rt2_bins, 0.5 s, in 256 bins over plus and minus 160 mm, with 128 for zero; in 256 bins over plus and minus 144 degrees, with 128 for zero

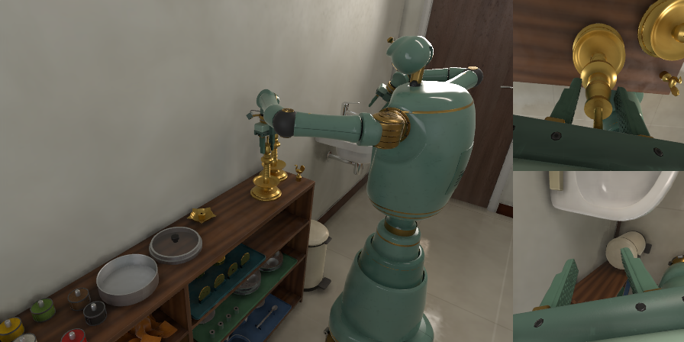R 358 -482 1076, 50 -2 -86, -81 -37 -46, 56. L 539 225 1019, -2 0 -100, -10 -99 0, 43. Base. Camera -288 1341 1621, 55 -70 -45, -78 -63 2

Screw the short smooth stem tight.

0 128 128 128 128 128 128 125 128 128 128 129 127 185 156 128 128 128
